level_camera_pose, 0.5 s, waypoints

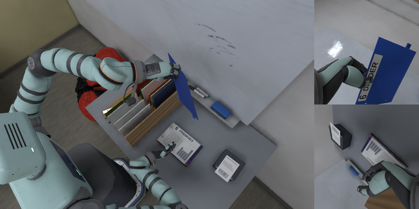R 6 937 246, 74 -32 59, 28 95 17, 22, tips 13 22 105, 18 56 105, 4 57 105. L 18 500 354, 49 81 33, -84 54 -6, 0, tips 13 -34 104, 17 -44 104, 4 -43 105. Base. Camera 1872, -7 89 45, 100 8 0
R501734311574468559528595517022t500500500i500500500m500500500 L505625338549581533416554494000t500500500i500500500m500500500 B500500500

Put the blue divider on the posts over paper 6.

R509712319552423537570563533022m500501500 Lt499486494i500507497m500505498
